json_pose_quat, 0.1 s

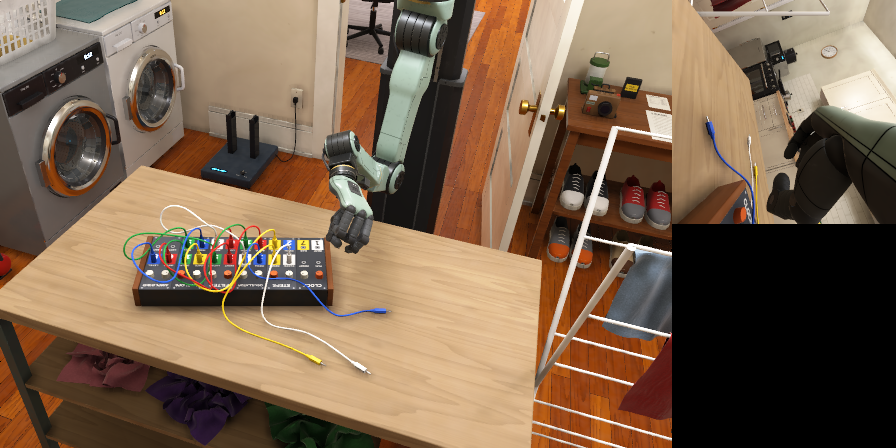R 663 -26 140, 64 -14 -75, 59 72 36, 13, tips 22 34 129, 23 79 131, 7 52 90, -14 49 79. Base. Camera 1662 220 993, -77 -20 -60, -30 95 6
{"arm": {"position": [0.663, -0.026, 0.140], "rotation": [0.346, 0.368, 0.861, 0.064], "gripper": 0.013, "thumb": [0.022, 0.034, 0.129], "index": [0.023, 0.079, 0.131], "middle": [0.007, 0.052, 0.090], "ring": [-0.014, 0.049, 0.079]}, "base": [0.000, 0.000, 0.000]}

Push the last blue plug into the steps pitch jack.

{"arm": {"position": [0.671, -0.003, 0.129], "rotation": [0.247, 0.436, 0.861, 0.088], "gripper": 0.012, "ring": [-0.014, 0.049, 0.080]}}
